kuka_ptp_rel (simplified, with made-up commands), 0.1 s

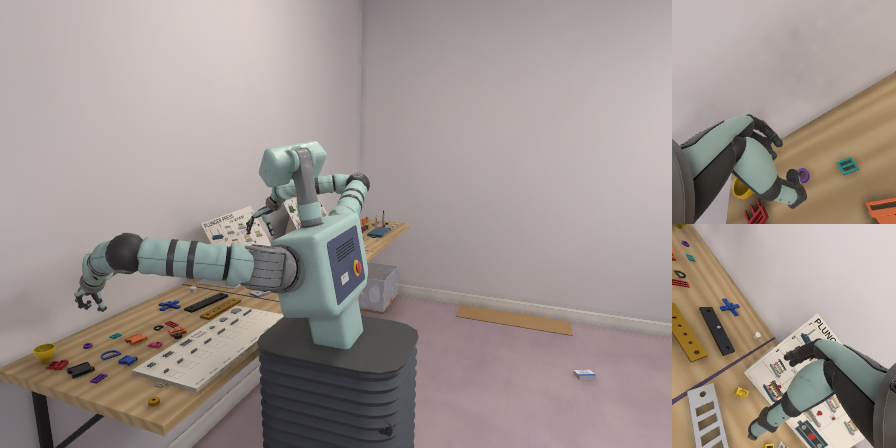R joints 50 115 -35 118 115 -57 37, 470 -389 243, 0 0 -100, 99 17 0, 81, tips 13 -10 103, 18 89 104, 3 90 105. L joints 102 58 -104 75 97 -38 68, 690 215 117, 1 -26 -97, -100 -9 1, 23, tips 13 -15 90, 13 -64 92, 5 -36 62. Torso joints 190. Base. Camera -463 1149 687, 36 -91 -22, -93 -37 1

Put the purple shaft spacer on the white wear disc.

L: PTP_REL {A1 -3.28, A2 -1.81, A3 3.28, A4 -5.20, A5 5.01, A6 -0.23, A7 -9.56}
L: GRIP(23.0)
SET_base({forward -0.2, left -0.3, turn_left -0.01})
